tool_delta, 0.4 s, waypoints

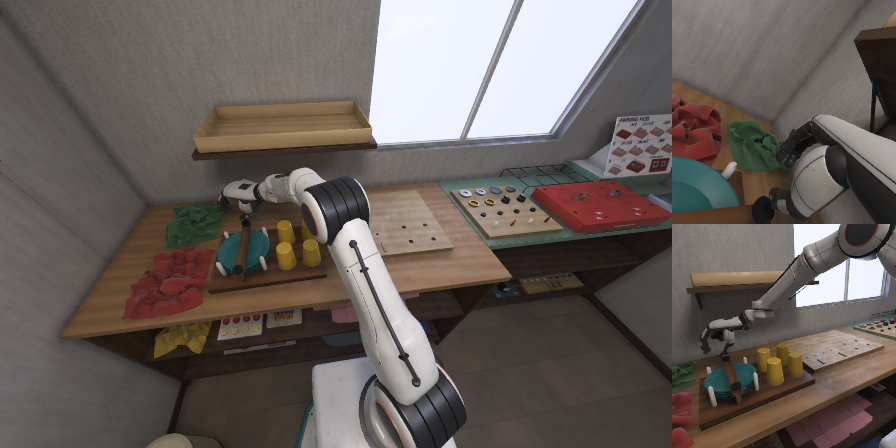R -412 613 682, -41 90 16, -83 -44 34, 44, tips 18 34 176, 34 100 178, 9 100 178, -14 58 94, -30 55 85. Base. Head -8 45. Camera 1590, 0 70 71, 100 0 0

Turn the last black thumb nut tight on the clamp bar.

R492490499500500501512t500487501i500500501m500500500r500500500l500501500 B500500500
